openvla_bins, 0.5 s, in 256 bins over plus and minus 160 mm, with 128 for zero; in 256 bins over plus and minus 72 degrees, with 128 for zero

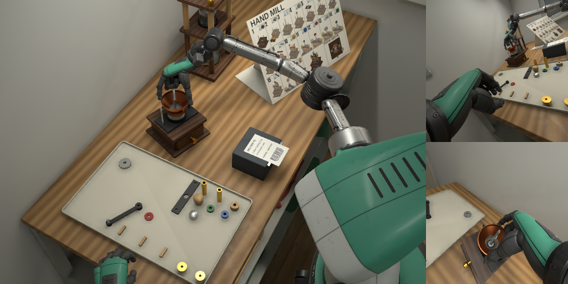R -117 -132 1381, -7 85 52, -97 -17 14, 56, tips 15 -3 125, 15 91 126, 7 45 63, -10 42 56, -22 42 51. L -194 297 1091, 14 10 98, 21 97 -13, 16, tips 15 -32 124, 21 -62 125, 4 -62 125, -13 -63 122, -28 -65 109. Base. Camera 2004, -1 -63 -78

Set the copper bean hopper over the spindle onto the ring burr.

127 131 135 129 128 128 110 128 128 128 128 128 128 128 128 128 128 128 128 128 128 128 128 128 128 128 128 128 42 128 128 128 128 128 128 128 128 128 128 128 128 128 128 128 128 128 128
